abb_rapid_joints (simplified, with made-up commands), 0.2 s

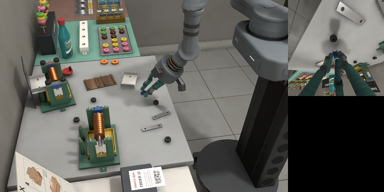R joints 78 -111 66 116 -125 40 142, 485 -85 52, 46 -32 -83, 15 95 -28, 22. Torso joints 805. Base. Camera 648 866 821, -12 -76 -64, -99 16 0
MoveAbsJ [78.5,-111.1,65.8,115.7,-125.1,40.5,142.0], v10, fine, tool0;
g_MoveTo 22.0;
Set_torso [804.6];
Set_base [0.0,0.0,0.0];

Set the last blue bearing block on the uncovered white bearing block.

MoveAbsJ [72.2,-107.8,60.9,116.7,-119.2,38.8,136.0], v300, fine, tool0;
g_MoveTo 20.0;
